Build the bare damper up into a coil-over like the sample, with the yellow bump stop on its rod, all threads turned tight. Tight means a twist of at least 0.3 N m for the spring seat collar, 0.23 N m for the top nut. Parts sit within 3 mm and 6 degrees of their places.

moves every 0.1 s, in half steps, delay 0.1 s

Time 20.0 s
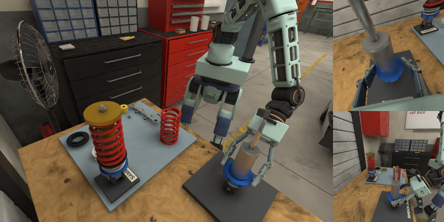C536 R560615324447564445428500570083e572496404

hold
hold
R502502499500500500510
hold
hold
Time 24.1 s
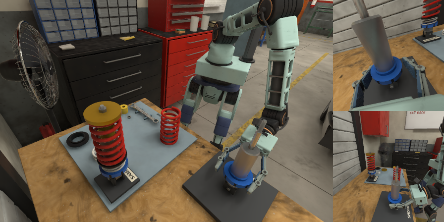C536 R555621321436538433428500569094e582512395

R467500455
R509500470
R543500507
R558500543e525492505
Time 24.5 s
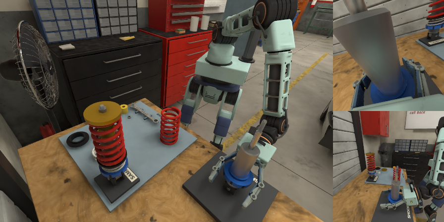C536 R552622314435537434429500570093e581515394

R566500562e529488507
R562500559e532490508
R530500548
R489500529
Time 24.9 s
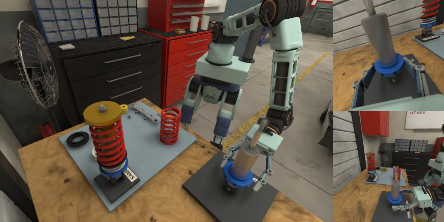C536 R563621326436537433428500569093e586512395

R457500493
R440502458
R428500443
R432500442
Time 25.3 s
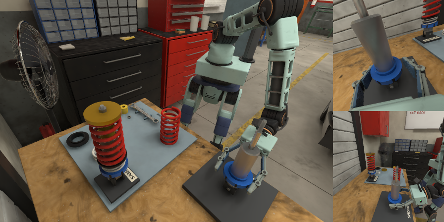C536 R555622321436538433428500569094e583512395

R469500454
R509498470
R544500509
R556500544e523492506
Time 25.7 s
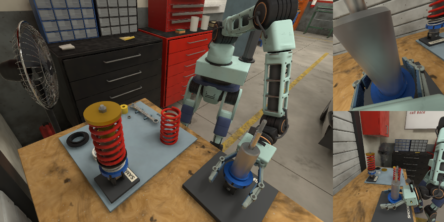C536 R552622314435537434429500570093e581515394

R568500561e529490507
R562500560e532490508
R528500549
R489500529
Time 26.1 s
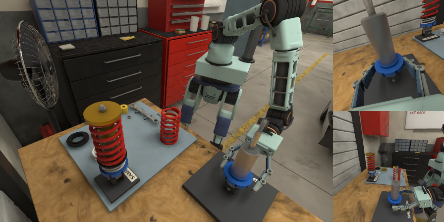C536 R563622326436537433428500569093e586513395

R456502491
R442502457
R428500443
R435500443
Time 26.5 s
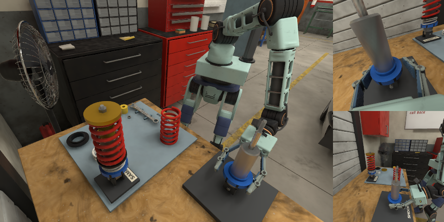C536 R553622319436538433428500569093e581513394

R469500454
R508498473
R543500507e514502500
R558500543
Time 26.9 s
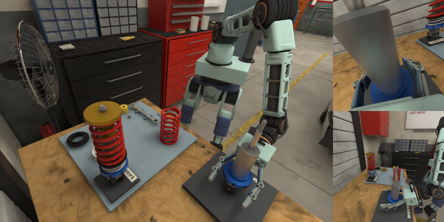C536 R551622313435537434429500570093e580515393

R568502561
R562500560
R528500549
R490500528
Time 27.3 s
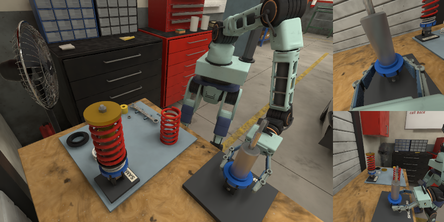C536 R563622325436538433428500569093e586513395

R456500491
R445502462
R453500469
R477500491
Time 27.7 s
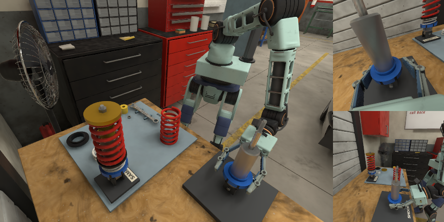C536 R556622322436537433428500569094e583513395

hold
hold
R464500479e475506495
R444500453
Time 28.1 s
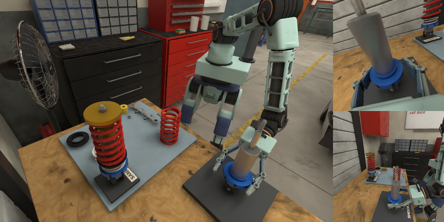C536 R555622321436538433428500569094e583513395

R465500451
R508500473
R546500507
R558500543
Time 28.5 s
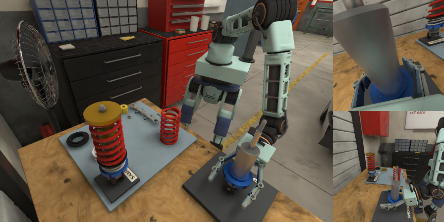C536 R551622313435537434429500570093e579516393

R568500561
R561500558
R528500549
R491500530
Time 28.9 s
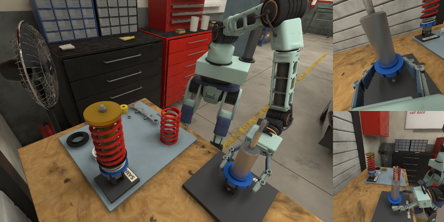C536 R563622326436537433428500569093e587513395

R455500494e472498497
R442502457e461508492
R426500441
R435500443
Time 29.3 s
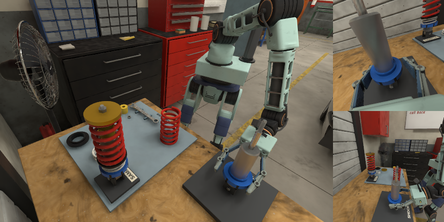C536 R555622321436538433428500569094e583513395

R469500454
R508500473
R543500507
R558500543
